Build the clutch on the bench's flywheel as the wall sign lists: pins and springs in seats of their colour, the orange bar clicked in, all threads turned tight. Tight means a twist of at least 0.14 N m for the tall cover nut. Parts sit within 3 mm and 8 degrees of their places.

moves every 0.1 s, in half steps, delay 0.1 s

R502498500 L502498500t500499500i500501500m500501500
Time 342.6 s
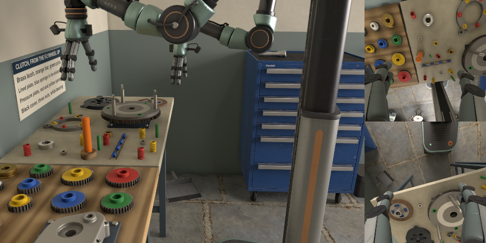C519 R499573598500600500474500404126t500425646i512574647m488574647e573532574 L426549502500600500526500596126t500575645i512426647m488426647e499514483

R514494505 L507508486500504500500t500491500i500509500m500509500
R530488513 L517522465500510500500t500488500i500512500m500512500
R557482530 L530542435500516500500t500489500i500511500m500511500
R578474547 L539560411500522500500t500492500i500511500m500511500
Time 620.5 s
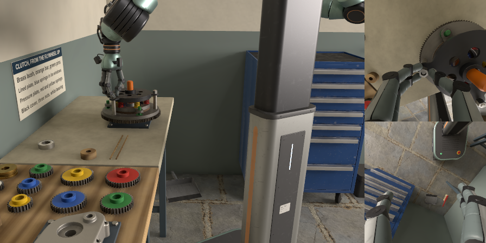C519 R605558642500600500412500453126t500425646i512574647m488574647e671503598 L437580560499600497556503583012t500515645i512486647m488485647e463511487

L504498498500586500500i500516493
L504498498500612500500t500479489i500517493m500517493
L502496496502620500500t500476487i500520491m500518492
L502496496502624500500t500475485i500521489m500519491
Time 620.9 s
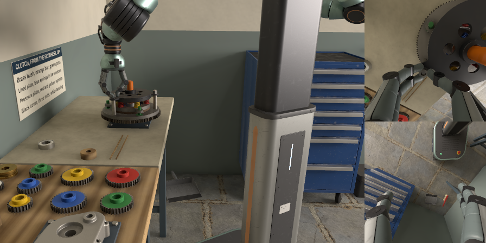C519 R605558642500600500412500453126t500425646i512574647m488574647e671503598 L437581560498600498591503541005t500511643i512489645m488489645e463510486

L500498496500622500500t500473482i500523487m500521489
L500496496500622500500t500471480i500525486m500522488
L500496498500622500500t500470480i500526486m500523488
L498496498500618500500
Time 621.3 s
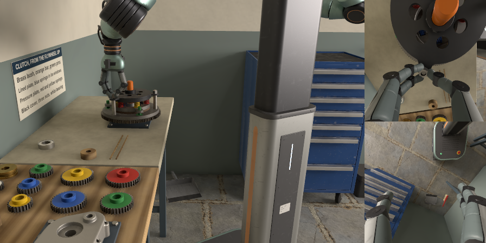C519 R605558642500600500412500453126t500425646i512574647m488574647e671503598 L437581559497600501590503456004t500511643i512489645m488490644e461507484

L498496498500616500500
L498496500500616500500
L498496500500618500500
L498496500500620500500i500525486m500521489
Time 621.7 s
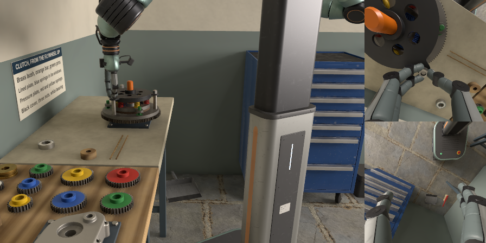C519 R605558642500600500412500453126t500425646i512574647m488574647e671503598 L437581559499600503528503404003t500511643i512489645m488491644e460505483

L500496502500618500500
L500496502500616500500
L500496502500616500500
L500496502500616500500
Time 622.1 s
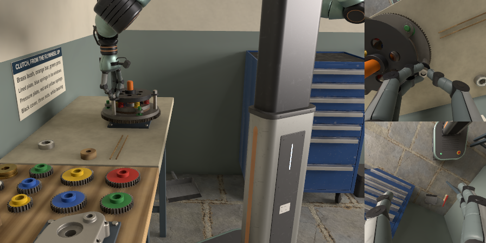C519 R605558642500600500412500453126t500425646i512574647m488574647e671503598 L436581559502600503446503416003t500511643i512489645m488491644e459505483

L502496504500616500500
L502496504500618500500
L502496502500614500500
L504496502500616502500
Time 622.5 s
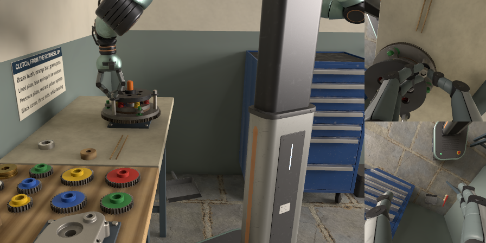C519 R605558642500600500412500453126t500425646i512574647m488574647e671503598 L436581559503600501401504484003t500511643i512489645m488491644e459507485

L504496502500618502500
L504496502500618500500
L504496502500608500500t500483491i500515493m500512495
L504496500502584500500t500498500i500502500m500501500
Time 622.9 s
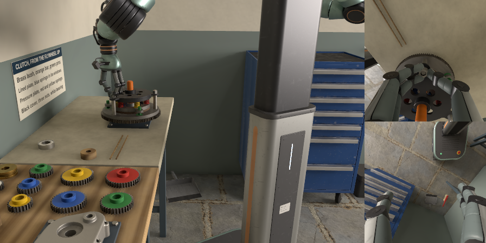C519 R605558643500600500412500453126t500425646i512574647m488574647e671503598 L436581560503600498422503562003t500510643i512489645m488491644e461509487

L504496500502556500500t500501500i500499500m500499500
L502498498500526500500t500502500i500498500m500498500
L502498498t500503499i500497499m500497499
hold
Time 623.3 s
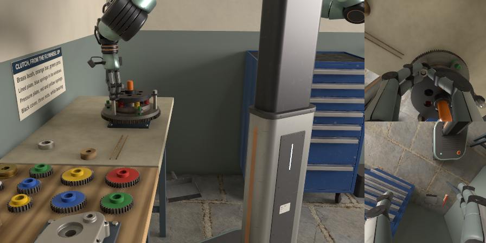C519 R605558642500600500412500453126t500425646i512574647m488574647e671503598 L436581560502600498455503589008t500513644i512486646m488489645e462510488

hold
L500498498500476500500t500499500m500498500
L498496496500450500500t500499500
L498496496500422500500i500501500
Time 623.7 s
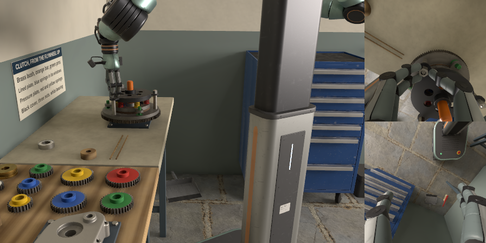C519 R605558642500600500412500453126t500425646i512574647m488574647e671503598 L436580560502600497450503587013t500515643i512484645m488486644e462510488

L500498496500400500500m500501500
L500498496500386502500m500501500
L500498496500384502500
L502498496500384500500
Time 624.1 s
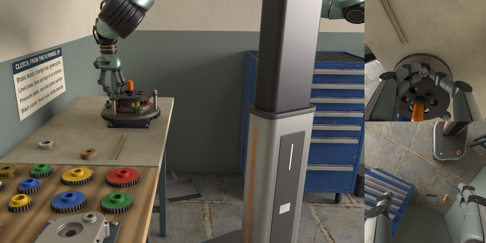C519 R605558642500600500412500453126t500425646i512574647m488574647e671503598 L436580560503600499407503537013t500515643i512484645m488485645e460508487

L502498494500384500500
L502498494500382500500m500501500
L502498496502382500500
L504498498502384500500
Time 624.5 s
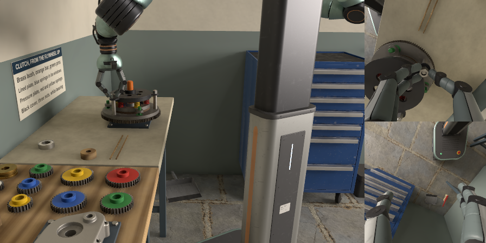C519 R605558642500600500412500453126t500425646i512574647m488574647e671503598 L436580559502600501411503455012t500515643i512485645m488486645e459506485

L506498496500382500500
L506498496500384500500
L504498498500382500500
L504498500500384500500
